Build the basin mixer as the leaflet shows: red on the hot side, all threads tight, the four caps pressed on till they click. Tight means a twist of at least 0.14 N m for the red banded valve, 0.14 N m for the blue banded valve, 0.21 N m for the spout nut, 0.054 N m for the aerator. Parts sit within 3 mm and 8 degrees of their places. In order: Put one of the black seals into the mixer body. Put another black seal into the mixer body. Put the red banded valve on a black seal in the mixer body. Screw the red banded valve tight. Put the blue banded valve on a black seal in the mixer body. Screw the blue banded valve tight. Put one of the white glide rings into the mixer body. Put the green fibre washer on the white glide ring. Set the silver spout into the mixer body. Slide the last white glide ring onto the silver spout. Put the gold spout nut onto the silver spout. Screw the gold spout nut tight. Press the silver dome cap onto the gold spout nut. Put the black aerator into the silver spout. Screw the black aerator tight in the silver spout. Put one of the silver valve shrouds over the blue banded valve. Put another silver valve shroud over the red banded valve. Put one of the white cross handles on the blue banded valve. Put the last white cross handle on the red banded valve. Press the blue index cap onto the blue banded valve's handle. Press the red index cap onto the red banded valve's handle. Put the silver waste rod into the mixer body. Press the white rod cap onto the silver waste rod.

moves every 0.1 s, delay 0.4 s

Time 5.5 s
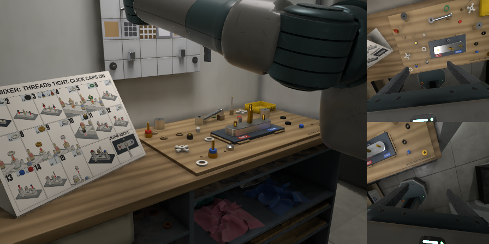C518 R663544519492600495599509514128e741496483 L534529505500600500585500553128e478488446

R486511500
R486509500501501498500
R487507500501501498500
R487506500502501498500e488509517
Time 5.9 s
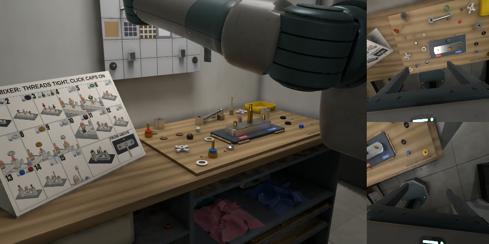C518 R659550519493600494599508511128e739504489 L534529505500600500585500553128e478488446

R488505500502501498500e488505516 Le502500501
R489504500502500498500e489503514
R490502501502500497500e489501514 Le501501500
R491501501502500497500
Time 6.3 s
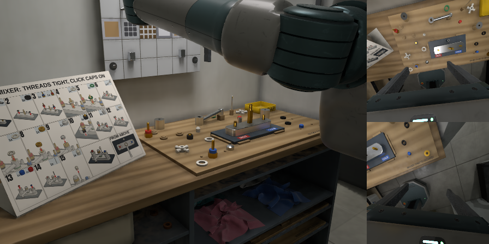C518 R655553520495600495599506509128e735508494 L534529504500600500585500553128e478488446

R492500501
R493500500502500498500
R495500500
R497500499502500499500
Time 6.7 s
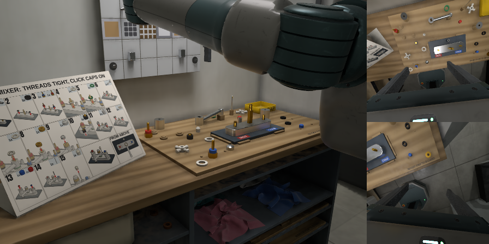C518 R651555521498600498600502509128e731510499 L534529504500600500585500553128e478488446

R498499499
hold
R499499499
hold
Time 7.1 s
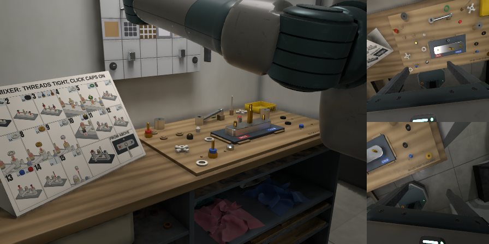C518 R649555521499600499600501509128e729510502 L534529505500600500585500553128e478487446

hold
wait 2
R499498498
R499498497
hold
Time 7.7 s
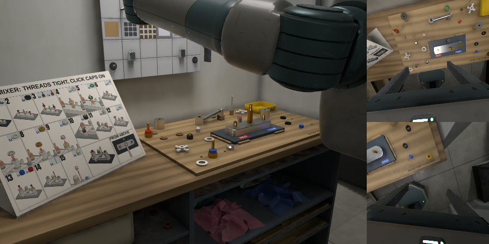C518 R649555521500600500600500509128e729510502 L534529504500600500585500553128e478487446

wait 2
R497502504 L493504500e497498497
R492506511501500500500 L485510502500501500500e493494492
R484513523502500500500 L471521505500503500500e486492485
R476519534504500500500 L459531508500504500500e482500483
R470524543505500500500e474508527 L449538510500505500500
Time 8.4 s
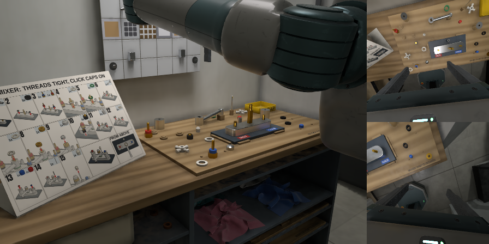C518 R649555521500600500600500509128e729510502 L534529505500600500585500553128e478487446

R467527548506500500500 L444542512500505500500
R466528550506500500500 L443543512500505500500
R466529551507500501460 L443543512501505500460
R466529551507500501460 L443544511501505500460
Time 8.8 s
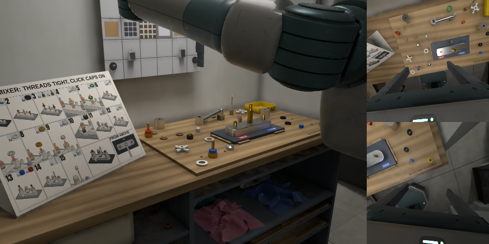C518 R644559529500600502600500509128e723512509 L525536507500600499586501551128e473487440

R466529552507500501460 L443544511501505500460
R466529552507500501460 L442544511501505501460
R466529552507500501460 L442545512501505501467
R465530551507500501487e462514521 L442544512501505501500
